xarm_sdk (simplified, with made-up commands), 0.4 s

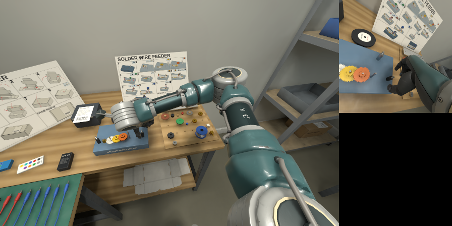R 508 -132 85, 0 0 -100, 75 -66 0, 32, tips 15 14 125, 15 79 125, 7 44 74, -10 40 66, -21 40 59. Base. Head -31 44. Camera 124 -45 556, 61 -37 -70, -52 -86 0
arm.set_servo_cartesian([508.3, -131.8, 85.2, 179.9, 0.0, 48.8])
arm.set_gripper_position(287)
arm.move_thumb(15.4, 14.2, 124.6)
arm.move_index(15.1, 79.2, 125.4)
arm.move_middle(6.5, 44.0, 74.1)
arm.move_ring(-10.2, 40.4, 65.7)
arm.move_little(-21.3, 39.6, 59.1)
base.move(0.0, 0.0, 0.0)
head.move(-31.1, 44.0)

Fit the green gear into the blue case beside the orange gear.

arm.set_servo_cartesian([506.7, -193.6, 99.5, 179.9, 0.0, 48.8])
arm.set_gripper_position(284)
arm.move_thumb(15.4, 14.3, 124.7)
arm.move_index(15.1, 79.4, 125.4)
arm.move_middle(6.5, 44.0, 74.2)
arm.move_little(-20.9, 39.2, 59.5)
base.move(-0.1, -0.2, 0.0)
head.move(-31.0, 44.0)
